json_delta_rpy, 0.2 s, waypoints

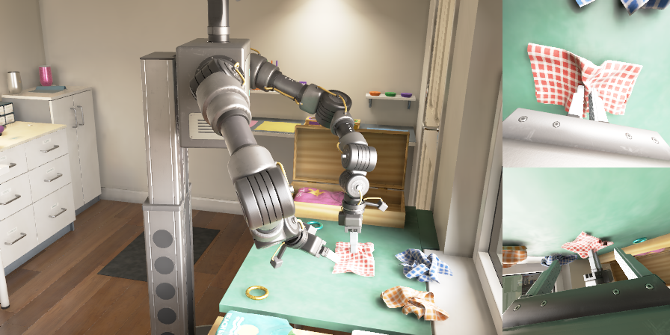R 345 -213 93, 55 57 -62, -72 69 0, 100. L 465 -75 39, 7 -1 -100, -21 -98 0, 11. Base. Camera 209 -1473 742, -4 95 -31, 100 4 1

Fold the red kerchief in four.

{"left": {"position": {"x": -0.1, "y": 0.8, "z": 6.8}, "grip": 0.06}, "base": {"forward": -0.2, "left": 0.0, "turn_left": 0.0}}
